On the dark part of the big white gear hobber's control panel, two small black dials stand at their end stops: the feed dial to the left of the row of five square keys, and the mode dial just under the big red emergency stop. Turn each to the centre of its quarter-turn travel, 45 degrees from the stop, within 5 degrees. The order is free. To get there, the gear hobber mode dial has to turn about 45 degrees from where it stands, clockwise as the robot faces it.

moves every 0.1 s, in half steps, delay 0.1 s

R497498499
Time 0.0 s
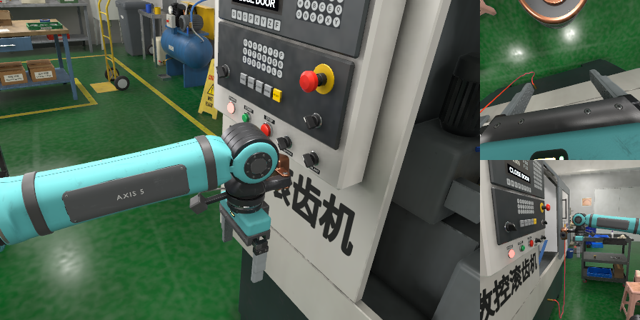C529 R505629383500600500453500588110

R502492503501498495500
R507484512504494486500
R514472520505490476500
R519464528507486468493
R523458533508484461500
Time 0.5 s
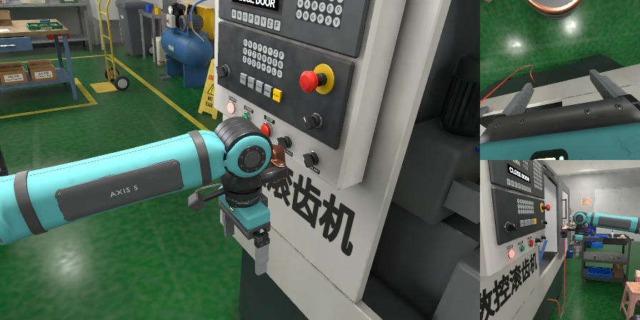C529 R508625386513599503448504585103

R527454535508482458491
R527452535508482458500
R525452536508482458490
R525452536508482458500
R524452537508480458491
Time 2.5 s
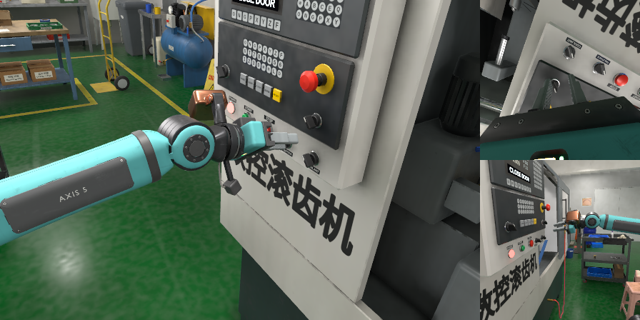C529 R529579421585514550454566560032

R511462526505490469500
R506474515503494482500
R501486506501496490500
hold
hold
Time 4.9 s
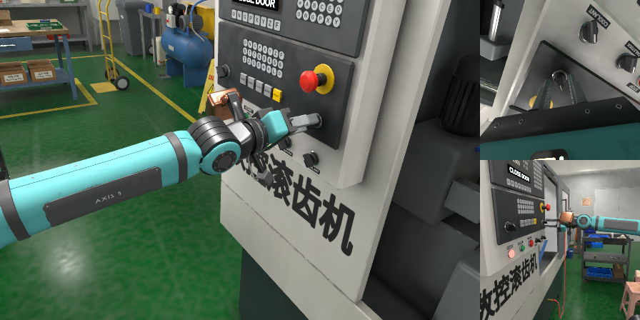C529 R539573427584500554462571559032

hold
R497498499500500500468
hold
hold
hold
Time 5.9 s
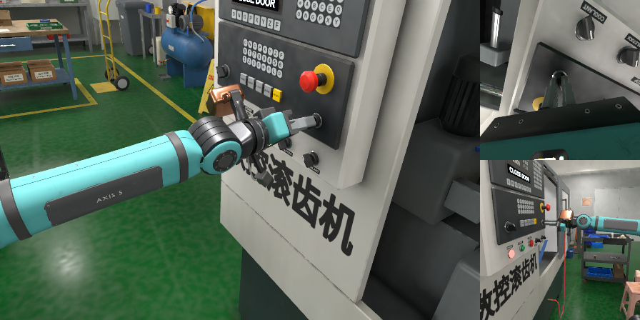C529 R539573427584500554457561567009

R497498499566500543500
R497498499562500540500
R497498499552500535500
R499498498541500527500
R499498498523500517500
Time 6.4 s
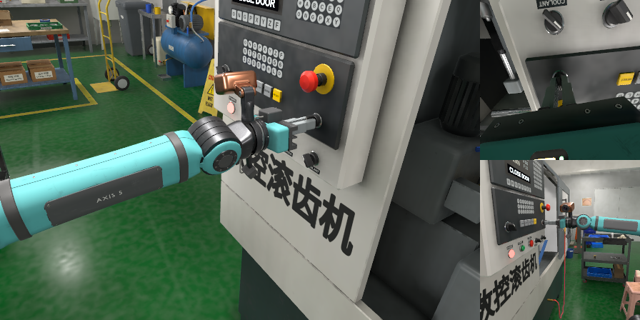C529 R539573427584500554446505584009

hold
hold
hold
R499498498501500502523
hold
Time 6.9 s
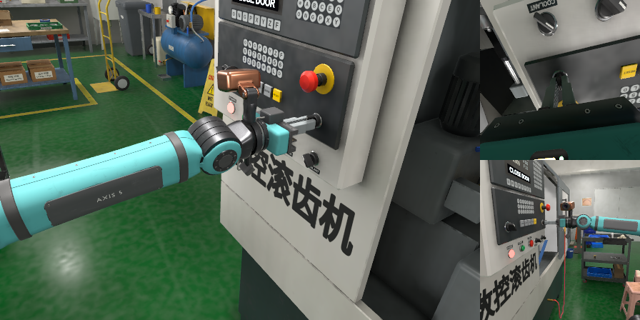C529 R539573427584500554446500584020

hold
hold
R495498499
R483498491
R467498487497500499500
R439496491495496499500
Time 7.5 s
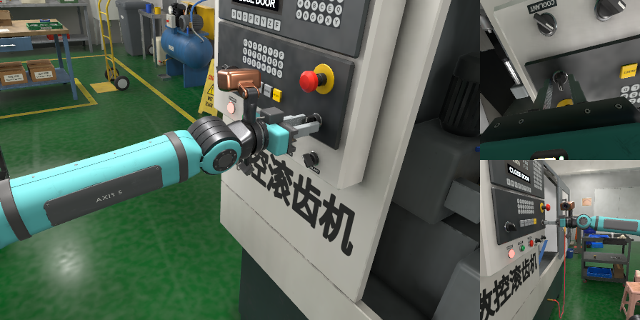C529 R538574426584501554446500584032

R415496509489490497500
R407498542480484498500
R408498574472482495500
R419500595468482497500
R422500605468484497500
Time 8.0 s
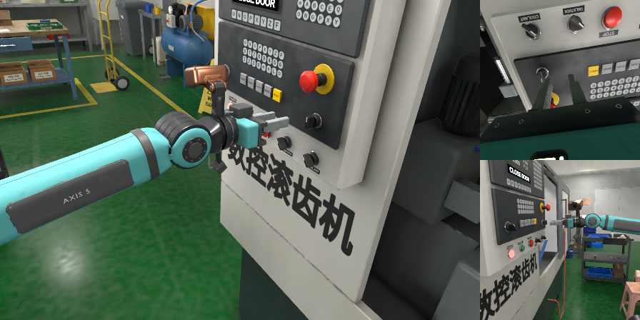C529 R520573434579506561439513578032

R426500607467486496500
R428498608467488496500
R430498607468492493500
R430498607471496489500
R432498606473500485500
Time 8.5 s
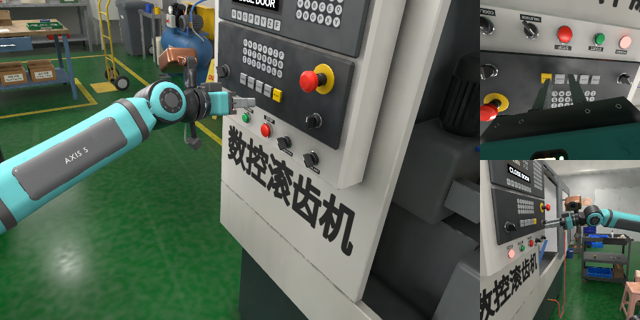C529 R504574458575519564434534567032

R433494603476504482500
R433492603479506475500
R434490602483506471500
R438490605485506467500
R447488604489506465500
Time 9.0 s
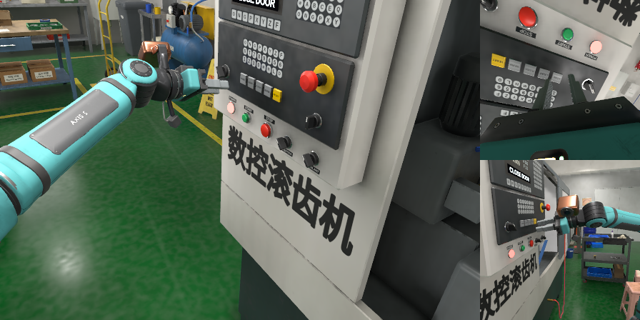C529 R488573482581516557445557561032

R467488600492506466500
R491490588496502470500
R515492565499500482500
R528494544
R530496524501500497500
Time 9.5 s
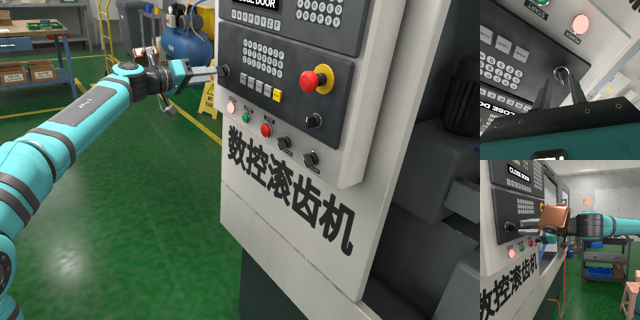C529 R484571502584501554461570559032

R524498514
R514498504
R506496499
hold
hold
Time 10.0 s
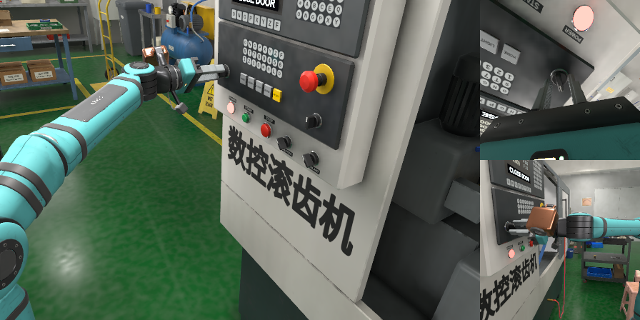C529 R489571506584500554462571560032

hold
hold
hold
R499496494
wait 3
R501498497500500500468
hold
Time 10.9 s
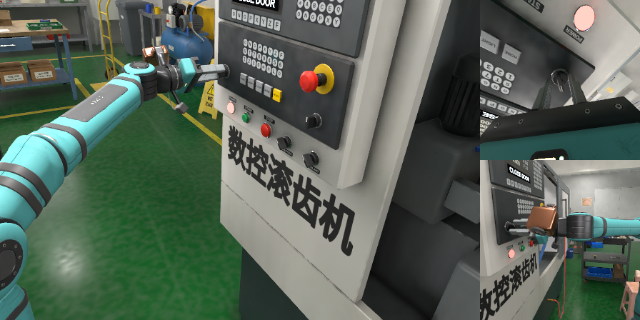C529 R489571506584500554462571560028

hold
hold
R498496497503500501500
R498496497515500510500
R498496497530500520500
R500496496548500532500
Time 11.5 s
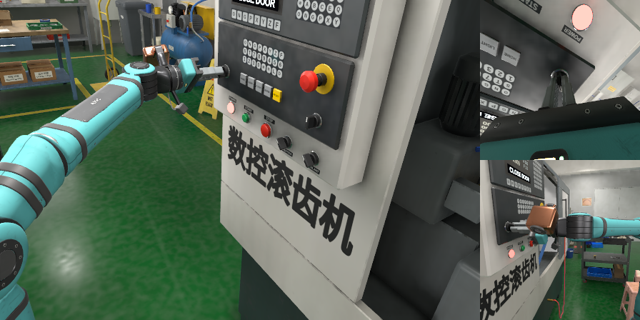C529 R489571506584500554458564565009

R500496496561500538500
R500496496565500541500
R500496496562500540500
R500496496554500534500
R500496496540500525500
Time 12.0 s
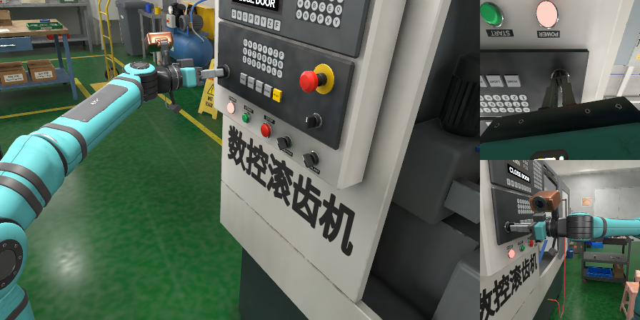C529 R489571506584500554446512584009

R500496496522500515500
R500496496510500506500
hold
hold
hold
R500496496500500500523
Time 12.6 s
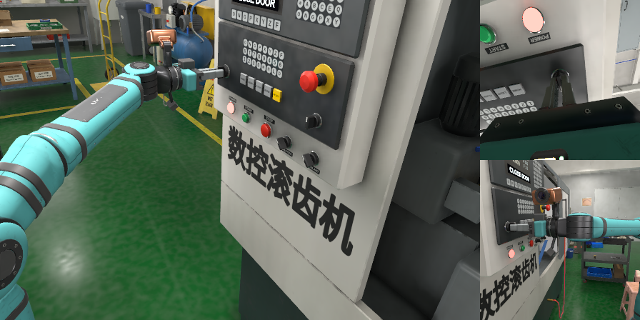C529 R489571506584500554446500584009

hold
hold
hold
R493498495500500500523
R483498487
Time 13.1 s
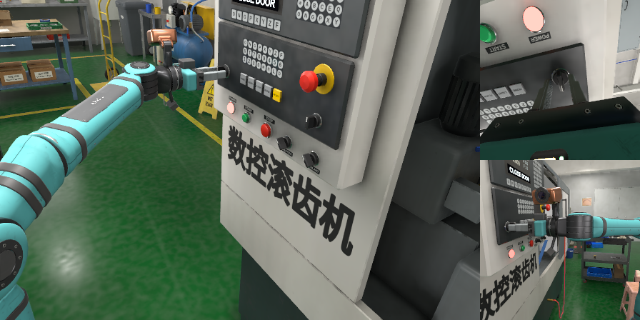C529 R489571506584500554446500584043

R467496475500500500529
R450496464
R437494458500500500534
R434498457
R443498461
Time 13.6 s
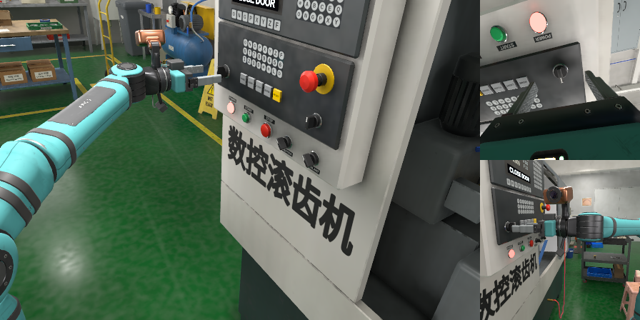C529 R479571500584500554446500584110

R457498469
R472498479
hold
hold
hold
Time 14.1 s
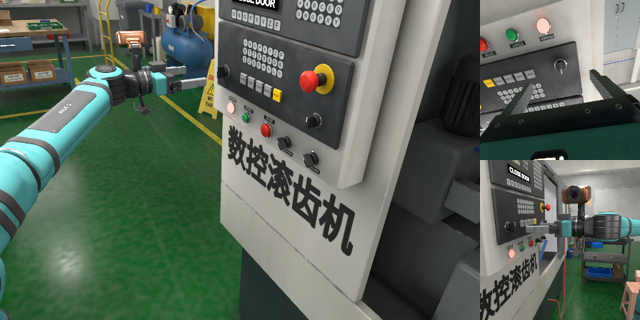C529 R472571495584500554446500584110

hold
hold
hold
hold
hold
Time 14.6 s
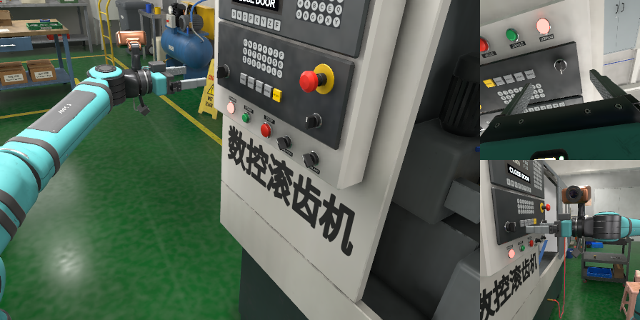C529 R472571495584501554446500584110

hold
hold
hold
hold
hold
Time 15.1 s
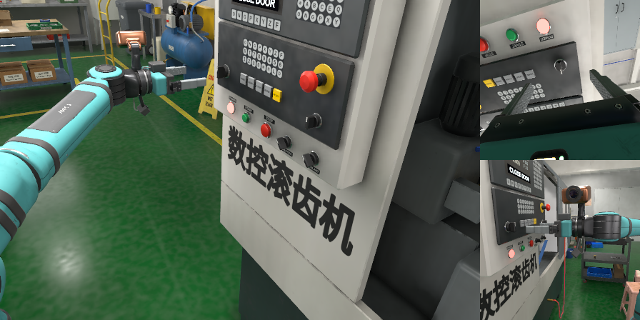C529 R472571495584501554446500584110

done
